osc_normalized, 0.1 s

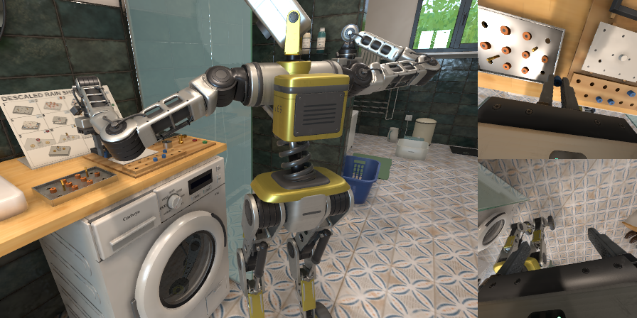R 241 -329 1130, 0 0 -100, 0 -100 0, 110. L 192 598 980, 0 -1 -100, 66 -75 1, 14. Base. Camera -689 356 1257, 90 -23 -37, -25 -97 -2

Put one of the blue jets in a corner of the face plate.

[0.000, 0.000, 0.000, 0.000, 0.000, 0.000, -1.00, -0.058, 0.139, 0.006, 0.000, 0.000, 0.000, 0.99, 0.000, 0.000, 0.000]
